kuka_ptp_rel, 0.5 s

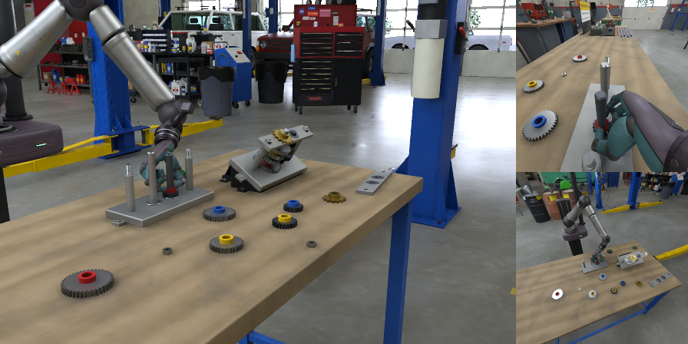R joints -38 51 -3 92 124 -62 9, 561 154 893, 58 -10 -81, -18 -98 -1, 12, tips 18 28 107, 18 64 108, 6 45 63, -10 43 56, -22 41 51. Torso joints 700. Base. Camera 1371 -670 1256, -54 80 -27, 83 56 0

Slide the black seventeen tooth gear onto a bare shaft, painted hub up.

GRIP(17.2)
SET_thumb({thumb_x -1.0, thumb_y -23.8, thumb_z 9.6})
SET_index({index_x -4.1, index_y 22.3, index_z 10.6})
